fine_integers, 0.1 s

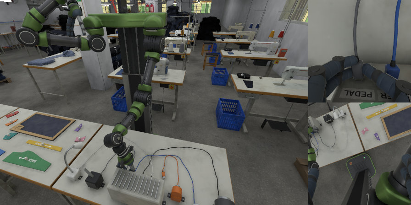R 231 -233 1530, 29 -1 -96, -32 -94 -8, 126, tips 0 -75 146, 12 74 147, -12 74 147. L 654 165 867, 4 -10 -99, 17 98 -10, 7, tips 0 11 142, 12 -12 145, -12 -15 146. Base. Camera 1059 434 1646, -81 -19 -56, -21 98 -2
23150,-23313,152950,-30282,5187,-4464,12610,0,-7484,14559,1152,7362,14674,-1151,7362,14674,65392,16508,86699,2574,30758,-1547,743,0,1110,14249,1151,-1189,14497,-1152,-1498,14622,0,0,0

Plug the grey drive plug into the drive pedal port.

23604,-23298,152884,-30296,5190,-4413,12610,0,-7483,14560,1152,7360,14675,-1151,7360,14675,66374,16514,87045,2386,30427,-1474,14,0,-1857,12332,1151,1288,13169,-1152,1471,13053,9,-9,0
